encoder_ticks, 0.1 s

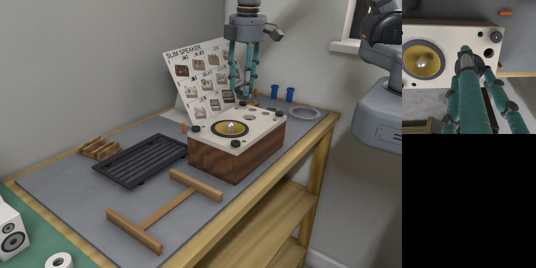R joints 42 -73 24 105 -16 59 -29, 480 76 207, 1 0 -100, 69 -72 0, 51. Torso joints 857. Base. Camera 23 861 524, 55 -70 -47, -79 -62 0
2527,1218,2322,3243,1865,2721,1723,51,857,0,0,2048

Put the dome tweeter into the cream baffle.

2546,1168,2332,3309,1896,2639,1764,45,857,0,0,2048
